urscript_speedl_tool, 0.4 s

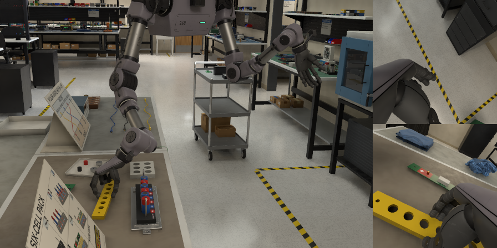R -272 644 1275, 0 98 -21, -100 0 2, 35, tips 15 22 124, 23 72 125, 5 72 125, -12 41 58, -27 39 53. L 590 283 1730, 53 58 -61, -13 -66 -74, 96, tips 15 12 123, 26 -105 124, 5 -106 125, -16 -106 122, -40 -102 103. Base. Camera 672, 1 29 96, 100 -2 0

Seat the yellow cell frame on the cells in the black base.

speedl(in_tool([0.052, -0.062, -0.156, 0.01, 0.01, -0.06]), a=5) # right
rq_move(202) # right
set_thumb([0.000, 0.000, 0.000]) # right
set_index([0.000, 0.000, 0.000]) # right
set_middle([0.000, 0.000, 0.000]) # right
set_ring([0.000, 0.000, 0.000]) # right
set_little([0.000, 0.002, -0.005]) # right
speedl(in_tool([0.000, 0.000, 0.000, 0.00, 0.00, 0.00]), a=5) # left
rq_move(0) # left
set_thumb([0.000, 0.000, 0.000]) # left
set_index([0.000, 0.000, 0.000]) # left
set_middle([0.000, 0.000, 0.000]) # left
set_ring([0.000, 0.000, 0.000]) # left
set_little([0.000, 0.000, 0.000]) # left
set_base([0.000, 0.000, 0.000])
